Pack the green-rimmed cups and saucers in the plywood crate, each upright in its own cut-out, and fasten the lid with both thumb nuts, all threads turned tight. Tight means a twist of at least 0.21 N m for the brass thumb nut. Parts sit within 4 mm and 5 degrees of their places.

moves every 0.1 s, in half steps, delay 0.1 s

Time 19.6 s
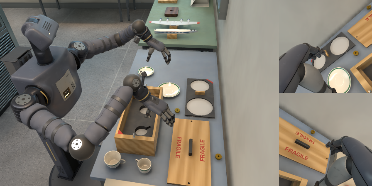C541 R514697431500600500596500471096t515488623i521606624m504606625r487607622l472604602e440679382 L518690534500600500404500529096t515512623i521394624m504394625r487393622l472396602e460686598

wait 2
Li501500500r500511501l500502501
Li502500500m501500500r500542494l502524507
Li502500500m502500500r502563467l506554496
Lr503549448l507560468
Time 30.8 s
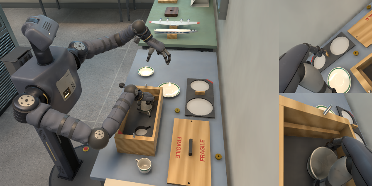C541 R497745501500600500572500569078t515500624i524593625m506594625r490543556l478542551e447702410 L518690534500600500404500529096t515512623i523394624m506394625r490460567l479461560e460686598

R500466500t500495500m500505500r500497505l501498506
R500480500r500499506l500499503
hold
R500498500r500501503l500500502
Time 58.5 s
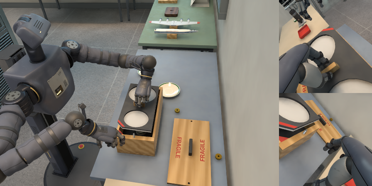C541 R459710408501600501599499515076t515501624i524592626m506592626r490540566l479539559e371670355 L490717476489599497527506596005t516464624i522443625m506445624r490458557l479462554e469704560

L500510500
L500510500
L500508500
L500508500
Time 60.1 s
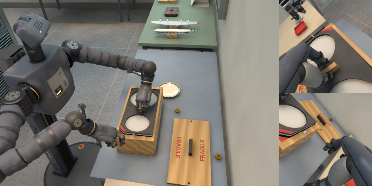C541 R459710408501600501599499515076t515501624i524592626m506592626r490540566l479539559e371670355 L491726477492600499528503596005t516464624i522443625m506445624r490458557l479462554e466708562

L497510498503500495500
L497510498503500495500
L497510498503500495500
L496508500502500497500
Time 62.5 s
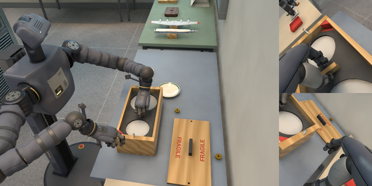C541 R459710408501600501599499515076t515501624i524592626m506592626r490540566l479539559e371671355 L490733477498600501528499596012t516467624i522440625m506442625r490458556l479462554e465711563

L499464502t499504500
L500478500i501498500m501497501r500501507l501500502
Li501499500
Lr500501504l501500502
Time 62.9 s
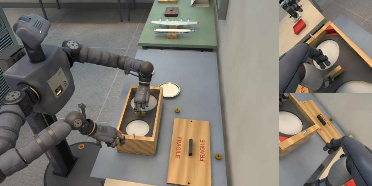C541 R459710408501600501599499515076t515501624i524592626m506592626r490540566l479539559e371670355 L490726477498600501528500596023t515473624i523434625m506435625r490459561l479462557e466708562

Lr500500502
R502500501t500495500i500506500m500506500 L500498500t500503500i500496500m500496500l500499501
R518506505502496501500t500490500i500511500m500511500 L500492500t500512500i500488500m500487500
R537514511503490502500 L500484500t500520500i500481500m500480500l500499501
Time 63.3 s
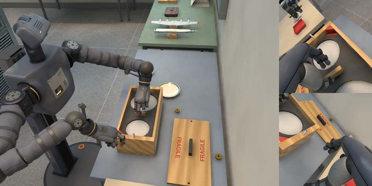C541 R460710408501600501599499515083t515498624i524596626m506595626r490540566l479539559e371670355 L490726476498600501528500596029t515475624i523431625m507432626r490460566l479462559e466708562

R565526520505482503500 L500474500t500524500i500476500m500476500
R586532527508478502500 L500468500t500524500i500477500m500476500
R594534529510476503500 L500466500t500516499m500484499
R588532526510478503500e579516530 L502468501i500493499
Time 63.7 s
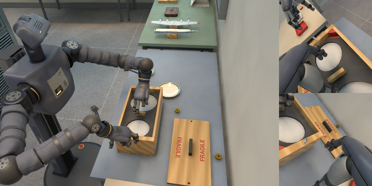C541 R475716413498600506596500529096t515491624i524603625m506602626r490540566l479539559e384673357 L490720476498600501528500596088t515505625i523401626m507401626r490460566l479461559e468706561

R568524522508484502500e563510526 L500474500
R542516514504490500500 L499482502e506492497
R521506507503494499500 L497492501
hold
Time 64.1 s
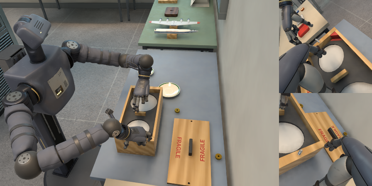C541 R488721417495599510592501539096t515491624i524603625m506603626r490540566l479539559e398676363 L490715477498600501528500596096t515508624i523397625m507397625r490460566l479461559e469703560

R498502499
hold
R500500500
hold
B501500503
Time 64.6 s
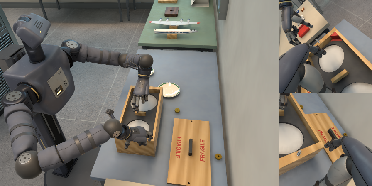C541 R488721417495599511592500540096t515491624i524603625m506603626r490540566l479539559e398675363 L490715476498600501528500596096t515508624i523397625m507397625r490460566l479461559e469703560

B504500512
B508500525
B512500538
R504502505 L504502505 B516501549
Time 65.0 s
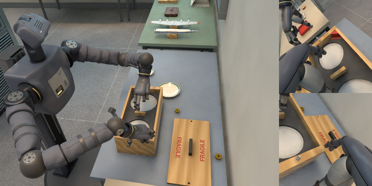C541 R492721422495599511590500543096t515491624i524603625m506602626r490540566l479539559e405675364 L492715481498600501525499597096t515508624i523397625m507397625r490460566l479461559e468703564

B520501559
R503500504 L502500505 B522501565
B523501569
B524502573
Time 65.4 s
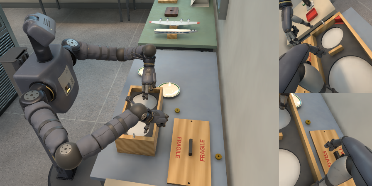C541 R512721444493599510581500558096t515491624i524603625m506603626r490540566l479539559e436676373 L501715503498600501507500600096t515508624i523397625m507397625r490460566l479461559e463703580

B524502575
B523502572
B522501566
B520501559
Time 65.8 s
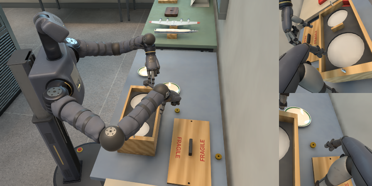C541 R530721478491599508566500575096t515491624i524603625m506603626r490540566l479539559e472675391 L506715532497600500485500599096t515508624i523397625m507397625r490460566l479461559e451703599

B516501551
L499498497 B512501542
R497498498 B509501529
L497498496 B505500516
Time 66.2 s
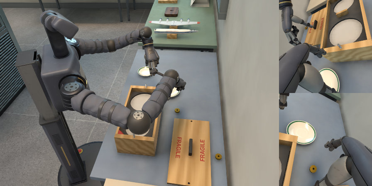C541 R538721503490599506553500585096t515491624i524603625m506603626r490540566l479539559e494675407 L506715553497600499470500595096t515508624i523397625m507397625r490460566l479461559e441703610

R499500493
hold
L499498497
hold
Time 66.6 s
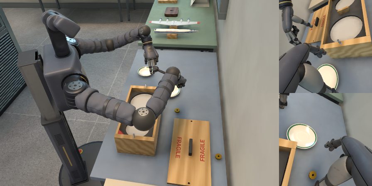C541 R539721506490599506551500586096t515491624i524603625m506603626r490540566l479539559e497676410 L505715555497600500467500594096t515508624i523397625m507397625r490460566l479461559e440703612

R500500504
hold
hold
hold
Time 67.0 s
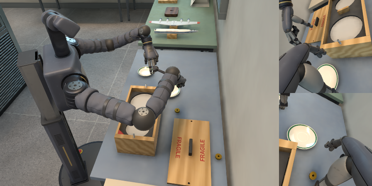C541 R538721507490599506551500586096t515491624i524603625m506603626r490540566l479539559e497676410 L505715556497600500467500594096t515508624i523397625m507397625r490460566l479461559e440703611

R506514517502498501500 L504516500500508496500
R514532540501496503500 L512536502502518492500
R526552565502496505500 L523560504502530488500
R535566581503494506500 L531578506501538482500
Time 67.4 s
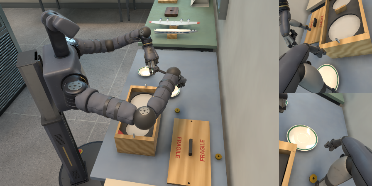C541 R540724511489599507550500587096t515491624i524603625m506603626r490540566l479539559e499677415 L506719556500600500473500596096t515508624i523397625m507397625r490460566l479461559e440704611

R536576591503492506500 L533590507501544478500
R537576594503492506500 L533592507499546477500
R535574593503494506500 L533590507498544478500
R535568586503494506500 L530582508497540480500
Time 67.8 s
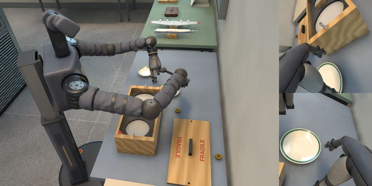C541 R547740530482598508545501589096t515491624i524603625m506603626r490540566l479539559e504687436 L514737557515599498504501600096t515508624i523397625m507397625r490460566l479461559e440710606

R528554566503496504500 L522560505497530485500
R517536544502498501500 L512536502497520489500
R507516520 L504516500498510495500
R502502505
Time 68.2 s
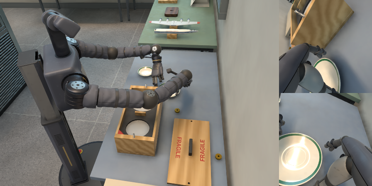C541 R553752544478597508542502591096t515491624i524603625m506603626r490540566l479539559e502694459 L520751558525596491528502596096t515508624i523397625m507397625r490460566l479461559e442713601

hold
hold
Lm497507500
Lm497519500
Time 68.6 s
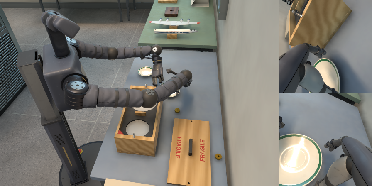C541 R553752545479597509542501591096t515491624i524603625m506603626r490540566l479539559e502694461 L520751558525596490529502596096t515508624i523397625m507397625r490460566l479461559e443713601

Lm497516501
L500500500m499516500
Lm500518496
R500500500 Lm501518495
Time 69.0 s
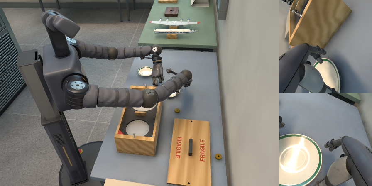C541 R553752545479597509542501591096t515491624i524603625m506603626r490540566l479539559e502694461 L520751558525596490529502596086t515508624i523397625m503416626r490460566l479461559e443713601

Lm501517494
Lm501516492
Lm501515491
Lm501514490
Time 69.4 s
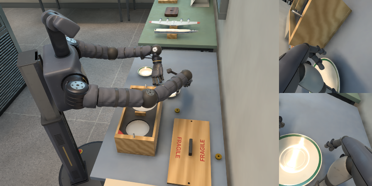C541 R553752545479597509542501591096t515491624i524603625m506603626r490540566l479539559e502694461 L520752558525596490529502596075t515509624i523397625m504440618r490460566l479461559e443713601

Lm500513489
Lm500512488
Rm498493499 Lm499510488
Rm498481500 Lm501509487
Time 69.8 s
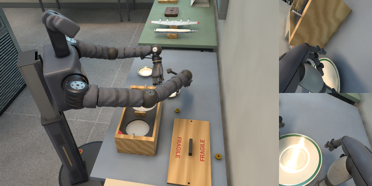C541 R553752545479597509542501591096t515491624i524603625m506603626r490540566l479539559e502694461 L520752558525596490529502596066t515509624i524397625m505458603r490460566l479461559e443713601

Rm498483501 Lm500508487
Rm499484499 Lm501507486
Rm500482496 Lm500504488
Rm501482495 Lm500501491
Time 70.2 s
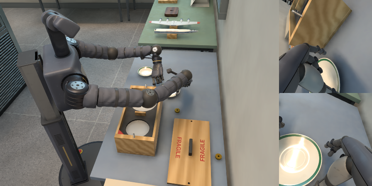C541 R553752545479597509542501591087t515491624i524603625m503583626r490540566l479539559e502694461 L520752558525596490529502596060t515508624i524397625m505469586r490460566l479461559e443713601

Rm501483494 Lm500499494
Rm501484492 Lm500498495
Rm501485491 Lm500497495
Rm500486490 Lm500497495
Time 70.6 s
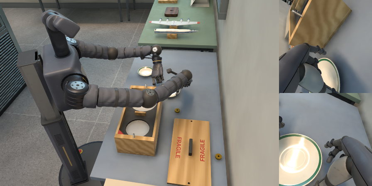C541 R553752545479597509542501591075t515491624i524603625m505559618r490540566l479539559e502694461 L520752558525596490529502596060t515508624i524397625m505470575r490460566l479461559e443713601

Rm500487489 Lm500497496
Rm501488488 Lm500497496
Rm501490488 Lm500496496
R500502500m500491487 L500502500m500496496
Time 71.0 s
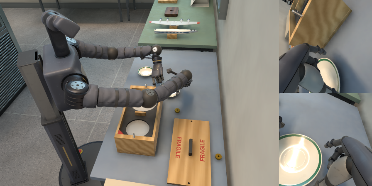C541 R553752545479597509542501591066t515491624i524603625m505541603r490540566l479539559e502694461 L520752558525596490529502596062t515508624i524397625m505465569r490460566l479461559e443713601

R497518501m500492487 L503516499498500499500m500496496
R494534503499502502500m500493486 L506532497497498501500
R494540503m500496489 L506540497497498501500
R495534502m500499492 L503536499
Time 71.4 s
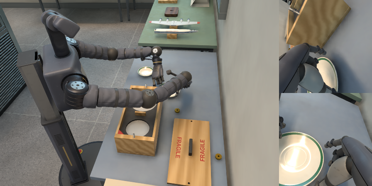C541 R553756545478597509543501590060t515491624i524603625m506530586r490540566l479539559e501696462 L521755558525596490528503596065t515508624i524397625m505460564r490460566l479461559e443714599

R497520501m500502494 L500520500
Rm500502495
Rm500503495
Rm500503495 L500500500
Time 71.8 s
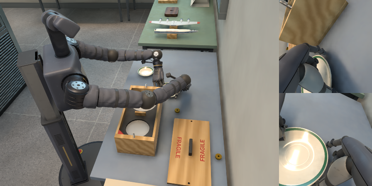C541 R552761546478597509543502590060t515491624i524603625m506530576r490540566l479539559e500698463 L521760557525596489528504596065t515508624i524397625m505460564r490460566l479461559e443716598

Rm500503495
R496500500m500503496e505492496 L505500498
R489498503m500503496e505494491 L509498496
R489500503m500504496 L510498494
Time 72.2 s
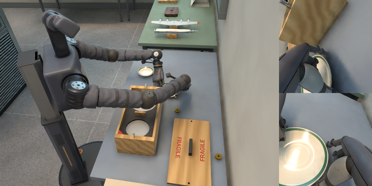C541 R552761546478597509543502590062t515491624i524603625m506534569r490540566l479539559e500698463 L521760557525596489528504596065t515508624i524397625m505460564r490460566l479461559e443716598

R488500505m500504496 L512500495
R488500505m500503497 L512500495
R486500504 L512498495
Rt502500500 Lt498500500
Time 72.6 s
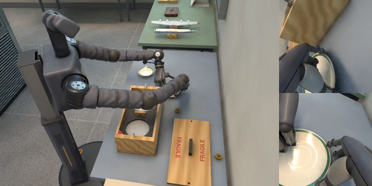C541 R550760546478597509543502590066t513491624i523604625m506539564r490540566l479539559e501698461 L524760556525596489528504596066t517509624i525396625m505460564r490460566l479461559e445715596

Rt504500500 Lt496500500
hold
R493500505 Li498503501
R493496505 L504496500
